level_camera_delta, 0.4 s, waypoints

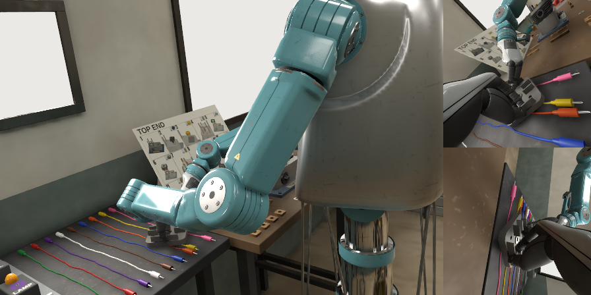R -198 467 995, -71 71 -1, 1 0 -100, 0, tips 15 41 124, 17 52 125, 6 44 65. L -198 466 898, -1 97 22, 1 22 -97, 0, tips 15 -39 124, 21 -51 124, 4 -51 126. Base. Camera 498, -3 26 96, 99 10 0

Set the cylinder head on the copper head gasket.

R500493499500500500501t503520491i503481491m500500499 L500493500500499500501t502480492i499510495m501509496 B500500500
